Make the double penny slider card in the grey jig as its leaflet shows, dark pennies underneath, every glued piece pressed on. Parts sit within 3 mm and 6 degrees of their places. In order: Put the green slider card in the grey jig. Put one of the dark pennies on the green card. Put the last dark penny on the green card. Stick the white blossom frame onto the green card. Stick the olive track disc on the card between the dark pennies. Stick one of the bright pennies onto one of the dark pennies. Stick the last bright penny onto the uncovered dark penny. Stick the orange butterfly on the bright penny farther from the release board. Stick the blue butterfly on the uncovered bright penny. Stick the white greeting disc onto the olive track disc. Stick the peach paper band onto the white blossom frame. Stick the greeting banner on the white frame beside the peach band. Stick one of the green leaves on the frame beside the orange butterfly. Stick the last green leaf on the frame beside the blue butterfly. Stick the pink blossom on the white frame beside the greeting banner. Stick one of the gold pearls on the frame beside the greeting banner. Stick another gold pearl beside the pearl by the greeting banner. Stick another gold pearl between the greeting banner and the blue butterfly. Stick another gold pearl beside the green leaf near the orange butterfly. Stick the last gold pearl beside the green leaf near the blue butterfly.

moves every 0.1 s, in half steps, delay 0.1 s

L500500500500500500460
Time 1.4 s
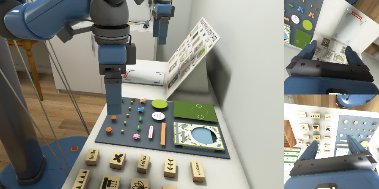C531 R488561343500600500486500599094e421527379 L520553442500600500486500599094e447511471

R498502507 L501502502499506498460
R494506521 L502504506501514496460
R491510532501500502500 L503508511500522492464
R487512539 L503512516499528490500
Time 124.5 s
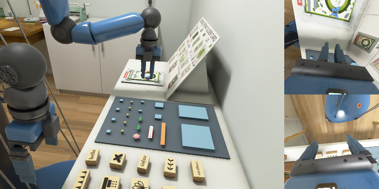C531 R448593326492600500506500600094e373539330 L511590429500600501599500488023e433545435

L516496397
L517500396
L517506396
L517508396
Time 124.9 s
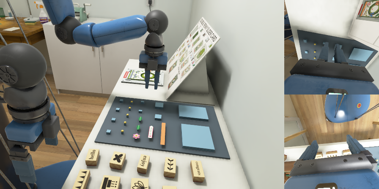C531 R448593326492600500506500600094e373539330 L514590406500600501599500488023e439544429

L518510398
L518512398
L518514398
L517516400
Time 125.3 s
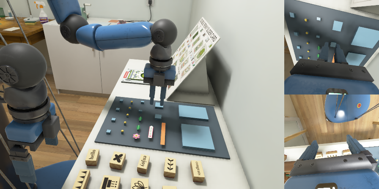C531 R448593326492600500506500600094e373539330 L518593383500600501599500488023e448539419

L515518408
L513522418
L511526440
L508528464
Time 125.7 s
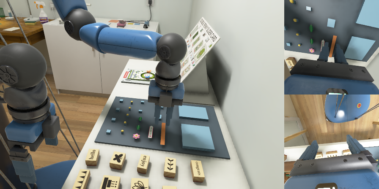C531 R448593326492600500506500600094e373539330 L521598365500600501599500488023e455534410

L503524485
L501518497
L500514500
L500510500
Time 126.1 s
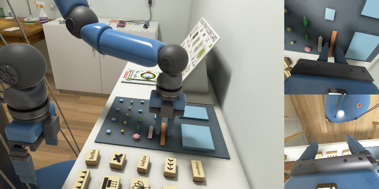C531 R448593326492600500506500600094e373539330 L522603363500600500599500488023e456532408

hold
hold
hold
L500500500500500500485
hold
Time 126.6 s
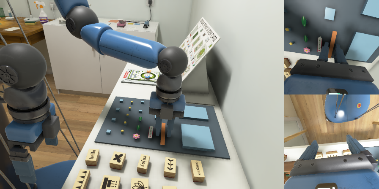C531 R448593326492600500506500600094e373539330 L522603363500600500599500488023e457532408

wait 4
L501498502500500500496
hold
hold
hold
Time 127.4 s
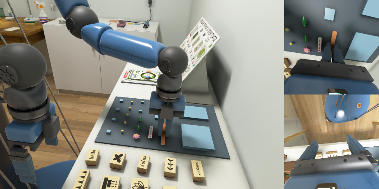C531 R448593326492600500506500600094e373539330 L522603364500600500599500488011e457532408

L495478512
L491456530
L483452557
L473462582501500502500
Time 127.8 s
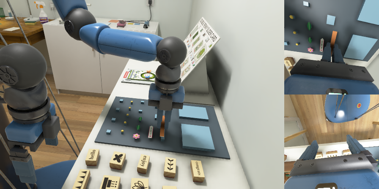C531 R448593326492600501506500600094e373539330 L520595370500600500599500488011e452536413

L470474597502500504500
L468482603
L469486604
L469488604
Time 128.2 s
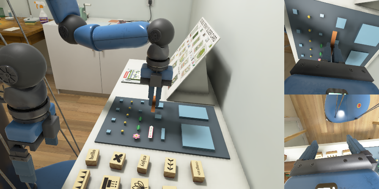C531 R448593326492600501506500600094e373539330 L513591392499600500599501488011e441542424

L468492605501500502500
L469494604
L470496606
L470500606
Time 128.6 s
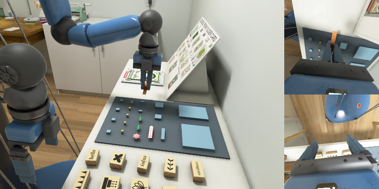C531 R448593326492600501506500600094e373539330 L507589415499600500599501488011e431546433

L472504605
L472506605
L474510604
L474514604500500500500
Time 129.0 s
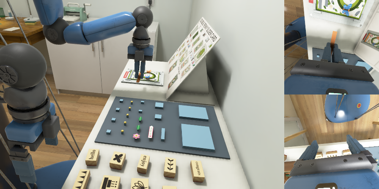C531 R448593326492600501506500600094e373539330 L500590438498600499599501488011e423547436

L474518604
L473520603502500499500
L476524596
L479528584502500499500
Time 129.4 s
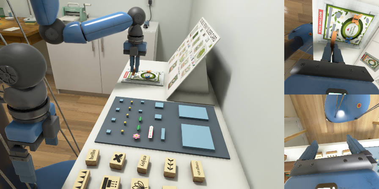C531 R447593326492600501506500600094e373539330 L495595460499600499599501488011e420547437

L484532560
L490532537502500499500
L494528519
L497522506
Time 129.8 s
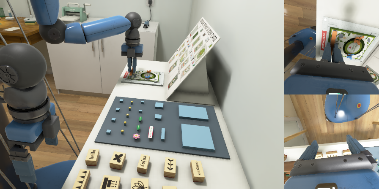C531 R448593326492600500506500600094e373539330 L492601470500600499599500488011e420547438

L500514500
L502508499
L500504500
hold
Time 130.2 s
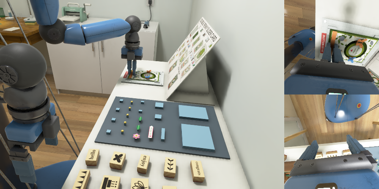C531 R448593326492600500506500600094e373539330 L492604470500600500599500488011e420547437

hold
L500500500500500500510
L500500500500500500506
hold
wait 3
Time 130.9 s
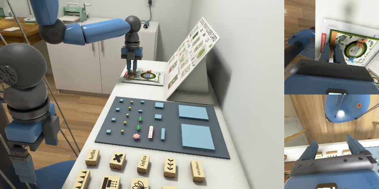C531 R448593326492600500506500600094e373539330 L492604470500600500599500488017e420547437

L500498500
L500492500
L494492501
L480496501
L479502502
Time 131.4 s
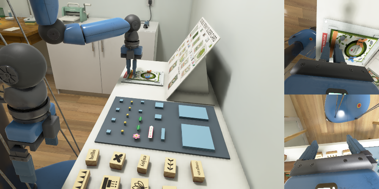C531 R448593326492600500506500600094e373539330 L490603470500600499599500488017e418547437

L489506501
L496506502
hold
L500504500
hold
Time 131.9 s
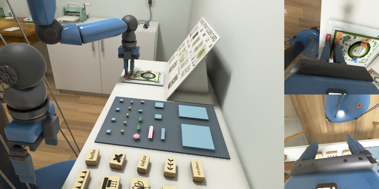C531 R447593326492600501506500600094e373539330 L489603470500600500599500487017e417547436

hold
L502476490500496500540
L504450478500492500540
L511440453502484499540
L517442430501474497540
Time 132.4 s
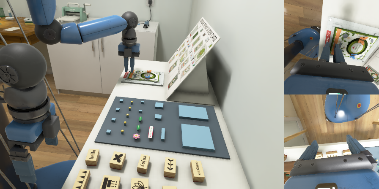C531 R448593326492600500506500600094e373539330 L490596467501600500600500492028e416547436

L520450415499468498532
L522462409499464498500
L522472409498462496500
L522480414496462497500
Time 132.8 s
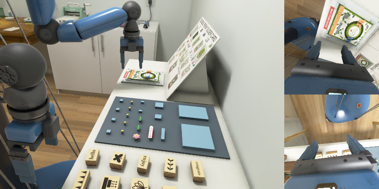C531 R447593326492600500506500600094e373539330 L494586448503600501598497517067e416547436

L521486416495462498500
L521488419495462498500
L519490420497462499500
L517494421496462500500
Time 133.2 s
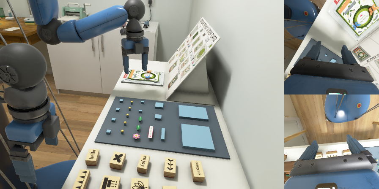C531 R448593326492600500506500600094e373539330 L499583429504600500589496545067e421547435

L518496423496462500500
L521498423496462502500
L518500423496462502500
L517502421496462502500
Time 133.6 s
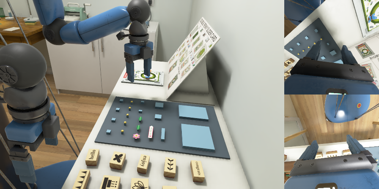C531 R448593326492600500506500600094e373539330 L503582412503600499572498569067e428546432

L519504420498462501500
L520506417498464501500
L519510415496464502500
L519516413498462501500
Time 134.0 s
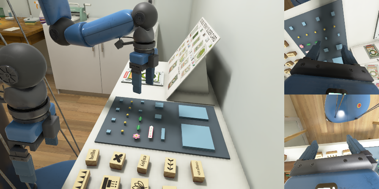C531 R448593326492600500506500600094e373539330 L507584394503600499550499587067e436544426

L521524407499462503500
L521532407499464503500
L520542415499470503500
L516548428498476501500
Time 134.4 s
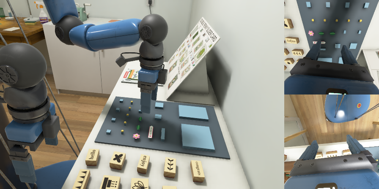C531 R448593326492600500506500600094e373539330 L511590374501600500523500597067e446539416

L511548451500484500500
L505544475500490500500
L502532492
L502522499
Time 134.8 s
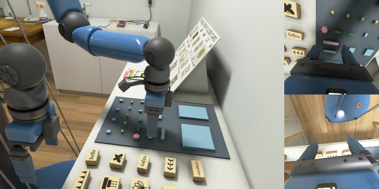C531 R448593326492600500506500600094e373539330 L513600364500600501512499599067e449537411

L501514502
L501508502
L500504500
hold
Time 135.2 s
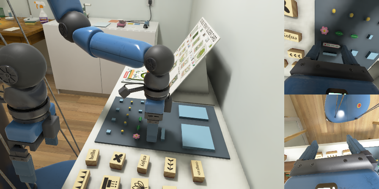C531 R448593326492600500506500600094e373539330 L514603365500600500512500599067e449537411

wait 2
L500500500500500500482
hold
L500498500
hold
